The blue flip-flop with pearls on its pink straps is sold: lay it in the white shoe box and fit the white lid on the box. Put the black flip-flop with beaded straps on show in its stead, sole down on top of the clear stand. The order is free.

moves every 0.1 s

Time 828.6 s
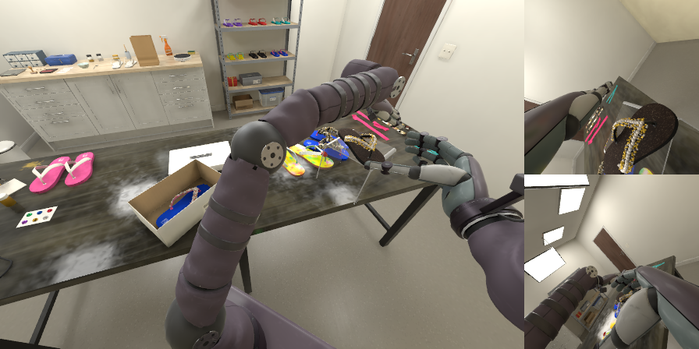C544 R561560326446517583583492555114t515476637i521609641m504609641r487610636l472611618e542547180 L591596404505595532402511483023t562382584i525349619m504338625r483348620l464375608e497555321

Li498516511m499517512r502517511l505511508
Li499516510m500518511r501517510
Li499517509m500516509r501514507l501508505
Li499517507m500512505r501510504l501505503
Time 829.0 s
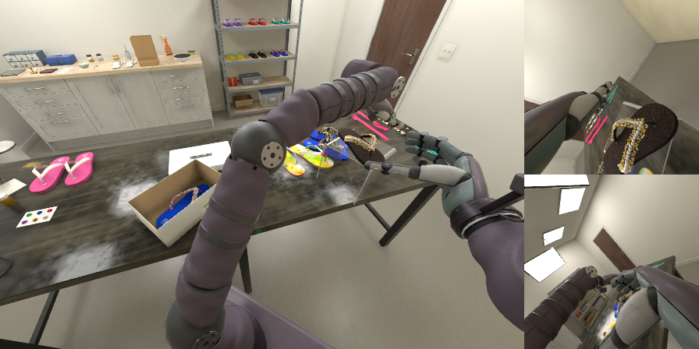C544 R561560326446517583583492555114t515476637i521609641m504609641r487610636l472611618e542547180 L591596404505595532402511483000t561382583i523372634m503363642r486371636l472388618e497555321

Li499518506m500509503r500508502
Li499517505m500506501r500507501l500502501
Li499513503m500506501r500506501
Li500509501m500506501r501507501
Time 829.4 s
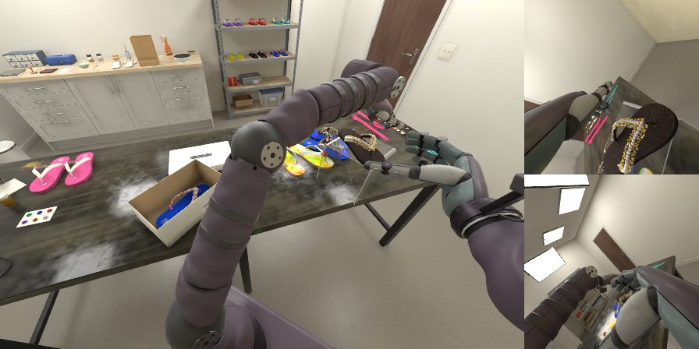C544 R561560326446517583583492555114t515476637i521609641m504609641r487610636l472611618e542547180 L591596404505595532402511483000t561382583i521395641m503374645r486381638l472392620e497555321

Li500506500m500506500r501507500
Li500505499m500506500r500506500
Lm500506500r500506500
Lm500506500r500506499
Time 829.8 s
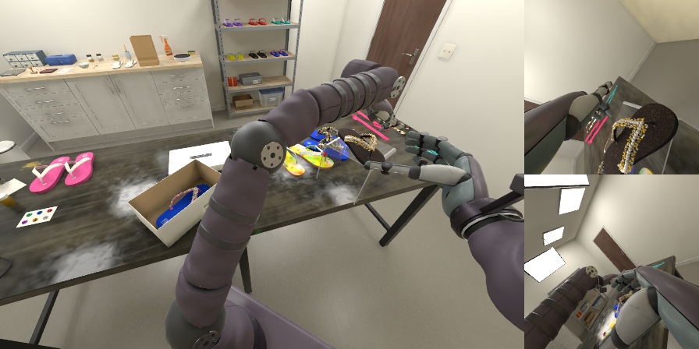C544 R561560326446517583583492555114t515476637i521609641m504609641r487610636l472611618e542547180 L591596404505595532402511483000t561382583i521402641m503381646r487389638l472392620e497555321

L498492498m500506499r500506499
L496480494m500505499r500505499
L494466490m500506499r500506499
L492454486m500506499r501505499
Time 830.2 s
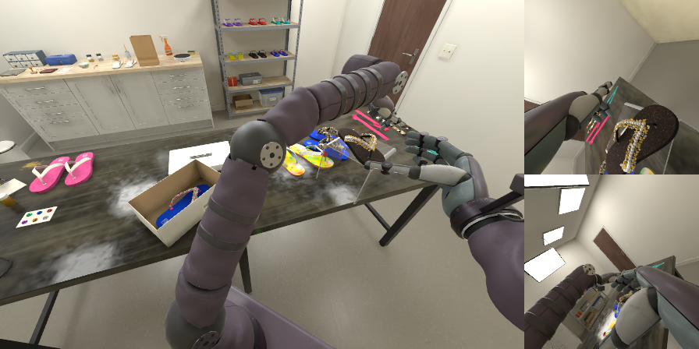C544 R561557324447517583584492554114t515476637i521609641m504609641r487610636l472611618e540544179 L591588401505595532402511484000t561382583i521402640m504390645r487398637l472392620e496551319

L491449484m500506499
L491449484m500505498
L493458486m500505498
L495472491m500505498
